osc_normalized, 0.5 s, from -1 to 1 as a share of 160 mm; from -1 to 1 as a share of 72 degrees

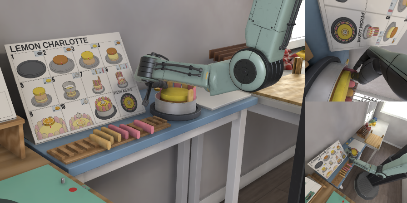R 190 -558 92, -73 -49 -47, 50 -86 10, 2, tips 19 42 148, 21 71 150, 8 54 76, -14 51 67. Base. Camera 590 749 486, -26 -91 -32, -96 27 2

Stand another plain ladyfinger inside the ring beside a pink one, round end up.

[0.000, 0.000, 0.000, 0.000, 0.000, 0.000, 0.85, -0.001, -0.031, 0.000, -0.006, 0.023, 0.000, 0.000, -0.003, 0.051, 0.000, -0.003, 0.040, 0.000, 0.000, 0.000]
